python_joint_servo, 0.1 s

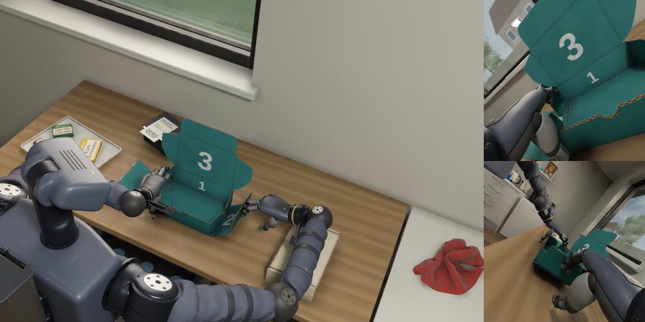R joints 60 41 -55 58 132 -84 -88, 580 -206 859, -3 51 -86, -6 86 51, 50, tips 15 14 124, 24 80 125, 6 79 125, -10 40 66, -22 39 60. L joints 60 32 -87 120 2 -102 96, 524 103 815, 37 10 -92, -89 -25 -39, 96, tips 15 26 114, 21 -117 117, 4 -129 112, -13 -115 117, -28 -111 97. Torso joints 602. Base. Camera -410 -649 2160, 64 33 -70, 52 -85 8
right.servo_j([1.045, 0.721, -0.960, 1.016, 2.300, -1.465, -1.537])
right.gripper.move(0.050)
right.move_thumb(0.015, 0.014, 0.124)
right.move_index(0.024, 0.080, 0.125)
right.move_middle(0.006, 0.079, 0.125)
right.move_ring(-0.010, 0.040, 0.066)
right.move_little(-0.022, 0.039, 0.060)
left.servo_j([1.042, 0.551, -1.517, 2.089, 0.034, -1.774, 1.668])
left.gripper.move(0.096)
left.move_thumb(0.015, 0.026, 0.114)
left.move_index(0.021, -0.117, 0.117)
left.move_middle(0.004, -0.129, 0.112)
left.move_ring(-0.013, -0.115, 0.117)
left.move_little(-0.028, -0.111, 0.097)
torso.move(0.602)
base.move(0.000, 0.000, 0.000)

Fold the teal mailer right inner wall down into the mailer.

right.servo_j([1.005, 0.691, -0.927, 1.060, 2.328, -1.416, -1.517])
right.gripper.move(0.051)
right.move_ring(-0.011, 0.040, 0.066)
right.move_little(-0.021, 0.040, 0.060)
left.servo_j([1.038, 0.555, -1.508, 2.075, 0.066, -1.754, 1.662])
left.move_thumb(0.015, 0.027, 0.114)
left.move_middle(0.004, -0.121, 0.116)
left.move_ring(-0.013, -0.114, 0.117)
left.move_little(-0.028, -0.111, 0.098)
